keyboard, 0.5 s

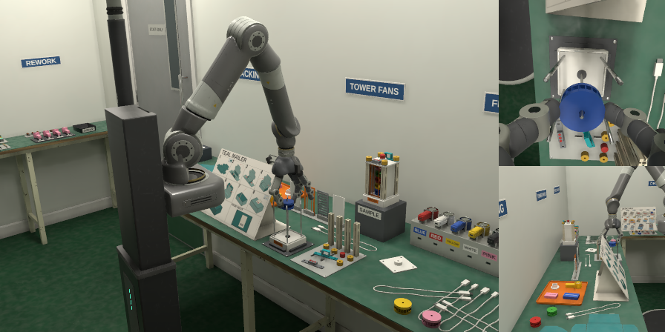R 112 695 1732, 0 100 0, 78 0 63, 43, tips 0 -34 176, 30 96 176, 0 32 178, -30 96 176. Base. Camera 881, -1 31 95, 100 4 0

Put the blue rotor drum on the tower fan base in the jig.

> f67 x15
